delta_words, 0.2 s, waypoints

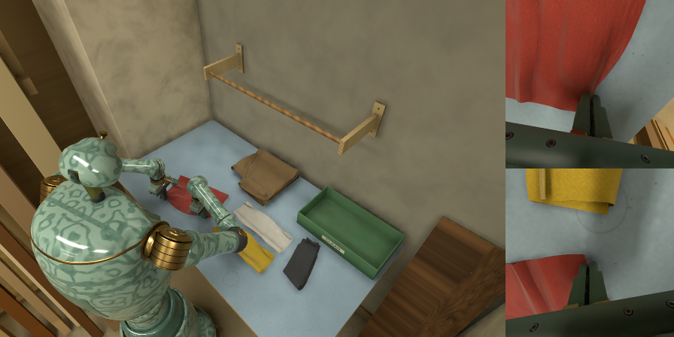R -253 1140 844, 0 100 0, -46 0 -89, 3. L -463 1141 960, -1 100 0, -46 0 -89, 3. Base. Camera 1158, -2 70 71, 100 2 0

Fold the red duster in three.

R right 3 up 17 away 4 close 3 L right 2 up 18 away 5 open 1 B500500500
